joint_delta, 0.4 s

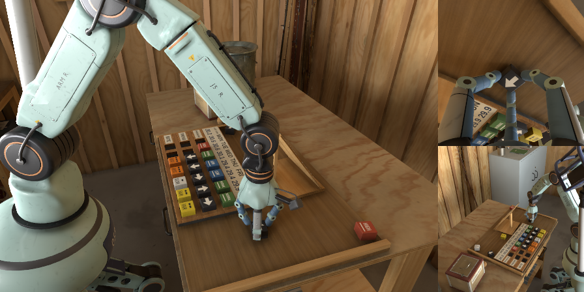R joints 22 24 110 7 36 147, 406 -175 39, 1 0 -100, -100 -10 -1, 40, tips 0 -28 147, 25 14 147, -24 14 148. Torso joints 211. Base. Camera 200 -645 586, 21 82 -53, 96 -27 -4

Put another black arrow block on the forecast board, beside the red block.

R505463504497533492485t500504498i494497497m506496497 B500500500
